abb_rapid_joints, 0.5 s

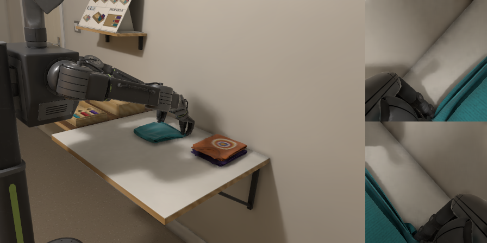R joints 75 14 -99 48 64 -41 42, 693 -97 795, -4 0 -100, 99 14 -4, 0, tips 13 34 105, 19 43 106, 2 43 107, -10 38 103, -23 40 92. L joints 81 8 -119 41 84 -33 40, 701 84 793, -4 0 -100, -99 15 4, 0, tips 11 -38 103, 19 -43 106, 3 -39 105, -11 -38 103, -24 -40 92. Torso joints 698. Base. Camera -352 -1037 1385, 69 63 -35, 69 -72 7
T_ROB_R: MoveAbsJ [74.9,14.2,-99.4,48.1,63.9,-41.2,41.7], vmax, fine, tool0;
T_ROB_R: g_MoveTo 0.0;
T_ROB_R: Set_thumb [12.7,34.3,104.5];
T_ROB_R: Set_index [18.7,43.5,105.9];
T_ROB_R: Set_middle [2.0,42.7,106.6];
T_ROB_R: Set_ring [-10.5,38.5,102.6];
T_ROB_R: Set_little [-23.2,39.5,92.1];
T_ROB_L: MoveAbsJ [81.0,7.6,-119.0,41.1,83.8,-33.4,39.6], vmax, fine, tool0;
T_ROB_L: g_MoveTo 0.0;
T_ROB_L: Set_thumb [11.2,-38.5,103.1];
T_ROB_L: Set_index [19.4,-43.0,105.8];
T_ROB_L: Set_middle [2.9,-38.7,104.6];
T_ROB_L: Set_ring [-10.6,-38.5,102.6];
T_ROB_L: Set_little [-23.7,-40.1,92.0];
Set_torso [697.9];
Set_base [0.0,0.0,0.0];

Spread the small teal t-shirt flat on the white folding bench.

T_ROB_R: MoveAbsJ [77.1,18.6,-100.5,58.1,59.5,-43.9,48.7], vmax, fine, tool0;
T_ROB_R: Set_thumb [19.3,74.3,77.0];
T_ROB_R: Set_index [14.7,18.5,91.9];
T_ROB_R: Set_middle [4.8,27.3,97.9];
T_ROB_R: Set_ring [-10.4,38.3,102.5];
T_ROB_R: Set_little [-23.1,39.5,92.1];
T_ROB_L: MoveAbsJ [85.1,12.3,-120.0,53.0,75.2,-34.8,50.6], vmax, fine, tool0;
T_ROB_L: Set_thumb [19.1,-73.6,78.3];
T_ROB_L: Set_index [13.8,-17.1,90.4];
T_ROB_L: Set_middle [4.8,-28.8,98.8];
T_ROB_L: Set_ring [-10.6,-38.4,102.5];
T_ROB_L: Set_little [-23.6,-40.1,92.1];
Set_base [0.0,0.1,0.0];
